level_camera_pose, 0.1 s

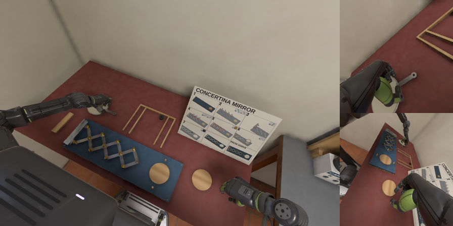R 263 677 64, 0 100 0, -72 0 69, 10, tips 15 29 125, 15 64 125, 7 43 74, -10 40 66, -21 39 59. L -338 813 545, 0 100 0, -44 0 -90, 14, tips 17 -26 106, 17 -67 107, 6 -43 74, -10 -40 66, -21 -39 60. Base. Camera 838, 5 84 54, 100 -6 0
R566669266500600500428500569010t500500500i500500500m500500500r500500500l500500500 L415703386500600500456500410014t500500500i500500500m500500500r500500500l500500500 B500500500

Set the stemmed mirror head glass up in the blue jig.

Rm500501499l501499499 L416704386500600500456500410014
